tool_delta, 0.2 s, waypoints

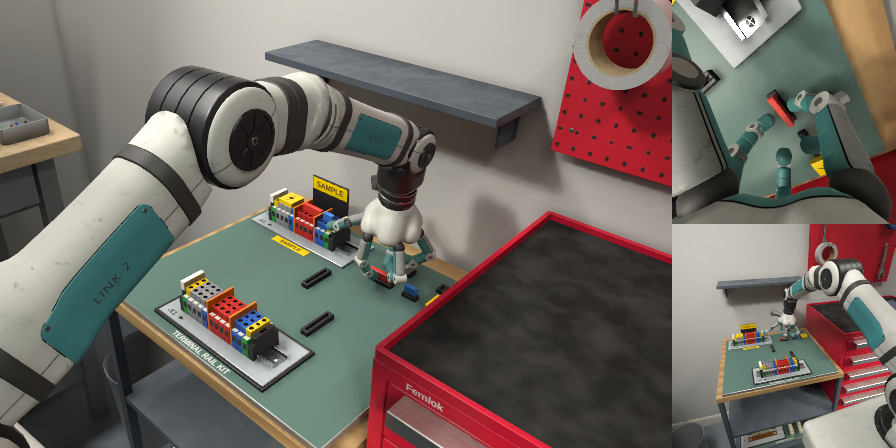R 101 608 888, -6 99 14, 75 14 -65, 104, tips 0 -126 121, 19 -6 147, 16 22 108, -16 22 108, -19 -6 147. Base. Camera 650, 1 50 86, 100 -3 0

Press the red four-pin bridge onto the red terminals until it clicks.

R500501505500500500501t500500501i500500500m500500500r500500500l500500500
